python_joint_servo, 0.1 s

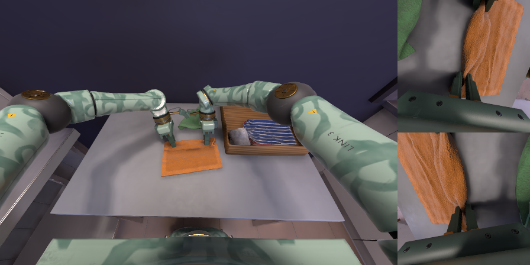R joints 94 -4 -128 47 -78 90 -82, 504 -35 819, -35 0 -94, 93 9 -35, 11. L joints 90 24 -111 71 139 -81 -21, 491 117 819, -32 -24 -92, -93 -9 35, 10. Torso joints 310. Base. Head 0 52. Camera 152 0 1338, 62 0 -79, 0 -100 0
right.servo_j([1.638, -0.063, -2.227, 0.824, -1.355, 1.569, -1.427])
right.gripper.move(0.011)
left.servo_j([1.571, 0.410, -1.946, 1.236, 2.428, -1.410, -0.365])
left.gripper.move(0.010)
torso.move(0.310)
base.move(0.000, 0.000, 0.000)
head.move(0.000, 0.908)

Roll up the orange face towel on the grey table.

right.servo_j([1.656, -0.042, -2.222, 0.882, -1.362, 1.527, -1.378])
right.gripper.move(0.009)
left.servo_j([1.588, 0.421, -1.961, 1.276, 2.400, -1.375, -0.354])
head.move(0.002, 0.907)
